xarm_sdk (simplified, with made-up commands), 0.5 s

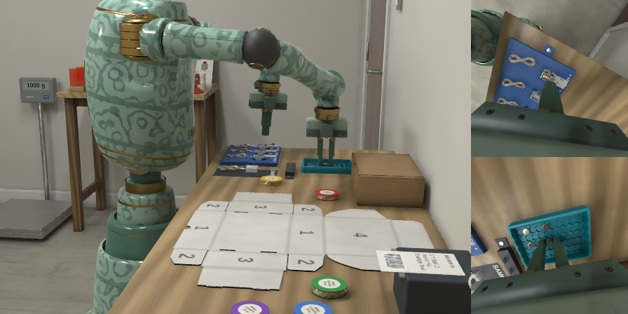R 546 -94 842, 0 0 -100, 100 1 0, 17. L 364 78 889, -7 0 -100, 97 24 -7, 0. Base. Camera 517 -1730 1252, -13 96 -24, 99 13 0
right.set_servo_cartesian([546.5, -94.2, 842.1, 179.9, -0.2, 90.8])
right.set_gripper_position(130)
left.set_servo_cartesian([363.6, 78.0, 888.6, -176.2, -1.0, 103.7])
left.set_gripper_position(0)
base.move(0.0, 0.0, 0.0)

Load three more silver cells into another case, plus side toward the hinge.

right.set_servo_cartesian([546.4, -95.3, 837.3, 179.9, -0.2, 90.8])
right.set_gripper_position(74)
left.set_servo_cartesian([394.2, 78.8, 889.3, -169.9, -11.0, 137.8])
left.set_gripper_position(1)
base.move(0.0, 0.1, 0.0)
